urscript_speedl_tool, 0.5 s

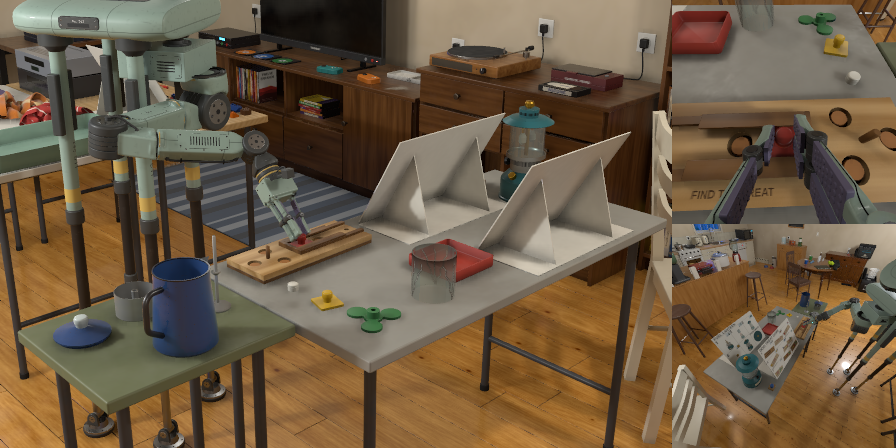R -95 853 2118, 47 71 -53, -75 0 -67, 22. Base. Camera 920, 0 37 93, 100 0 0

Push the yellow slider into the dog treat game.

speedl(in_tool([-0.001, 0.001, 0.001, -0.02, 0.01, 0.00]), a=5)
rq_move(177)
set_base([0.000, 0.000, 0.000])
